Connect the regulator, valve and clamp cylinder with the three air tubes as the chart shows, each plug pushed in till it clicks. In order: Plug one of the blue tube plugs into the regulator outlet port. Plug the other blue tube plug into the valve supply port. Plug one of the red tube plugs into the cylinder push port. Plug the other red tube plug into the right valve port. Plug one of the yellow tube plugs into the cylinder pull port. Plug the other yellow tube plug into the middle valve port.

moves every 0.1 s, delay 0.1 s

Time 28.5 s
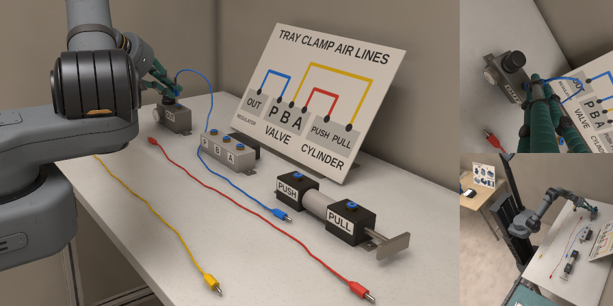C524 R463595570550562561539421548016e440514479

hold
hold
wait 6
R501502500501500500500
R503504500503500501500
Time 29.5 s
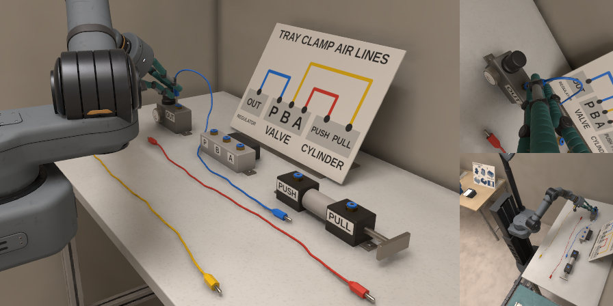C524 R463595570550562561539421548016e440515479

R503506501503500502500
R502506500502500501500
R501508500501500500500
R500510500
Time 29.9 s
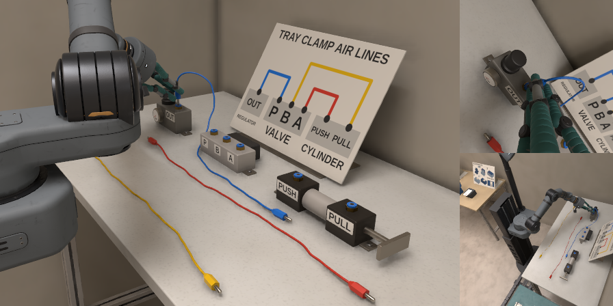C524 R464597570549560563541420545016e441516479

R500512500
R500514500
R500514500
R500515500
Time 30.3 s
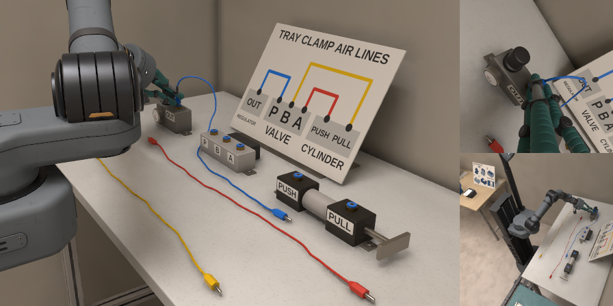C524 R464600570549559564540419543016e440519479

R501515500
hold
hold
R500508500
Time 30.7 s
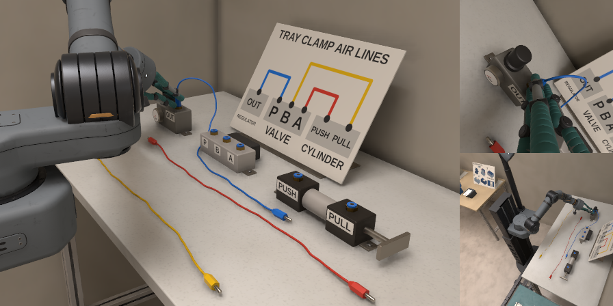C524 R464601570550558565540419543016e440521479

R500505500
R500502500
R500500499
hold
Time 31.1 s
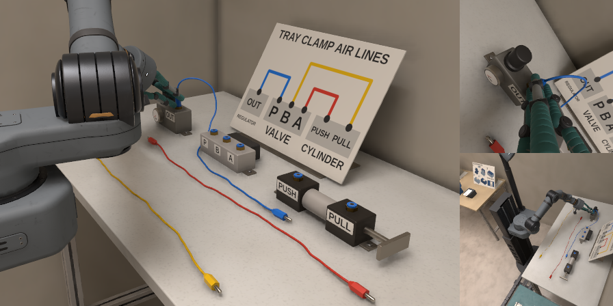C524 R464601570549560564540420544016e441520479

hold
R500500499500500501512
hold
hold
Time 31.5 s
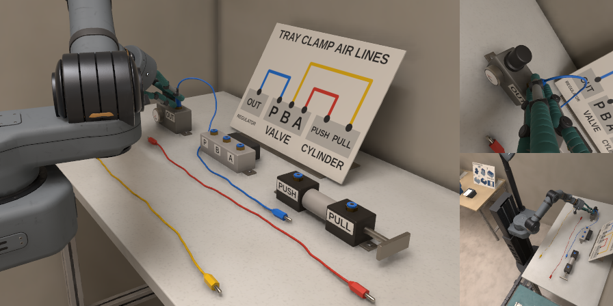C524 R464601570548560564541420544019e441519479

hold
hold
hold
R498497499498499500500
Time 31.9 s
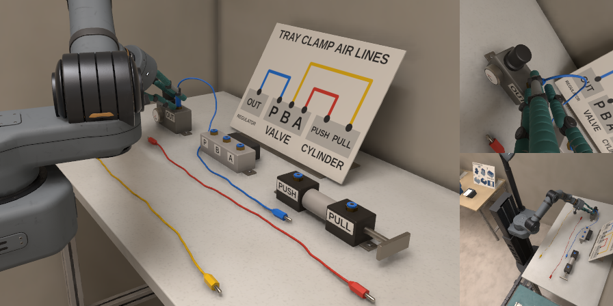C524 R464601570548560564541420544027e441519479

R496493496495497500500
R493486488491494499500
R491477479487491499500
R492474469484490500500
